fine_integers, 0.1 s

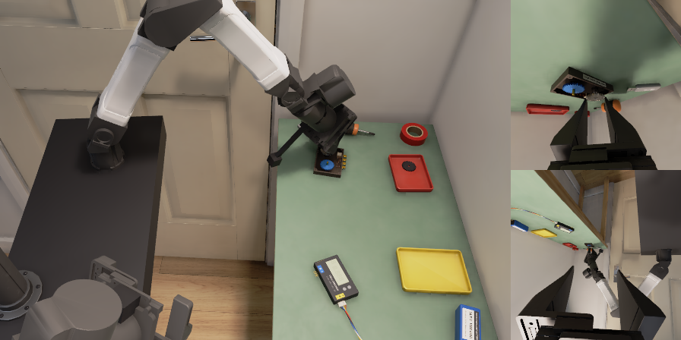R 222 -113 993, 44 73 -52, -86 52 0, 75. L 538 356 812, 56 34 -76, -52 85 -1, 30. Camera 326 -362 1556, 4 66 -75, 100 -6 1
22191,-11325,99286,-10707,18995,6037,7500,53835,35645,81153,-6612,23529,2390,3036

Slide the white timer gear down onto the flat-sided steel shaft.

22191,-11322,99290,-10708,18993,6038,7500,53825,35656,80826,-6607,23562,2398,2599
